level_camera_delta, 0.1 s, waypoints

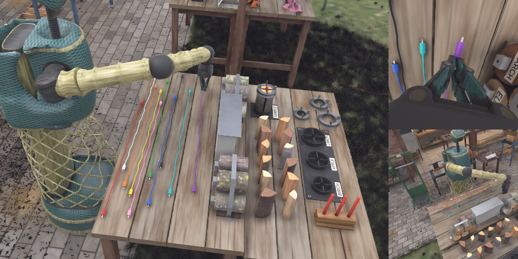R 122 1328 1830, 1 100 2, 97 0 -25, 6. Base. Camera 1405, 3 68 74, 100 -5 0

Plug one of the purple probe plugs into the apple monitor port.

R490470460499528501495 B500500500
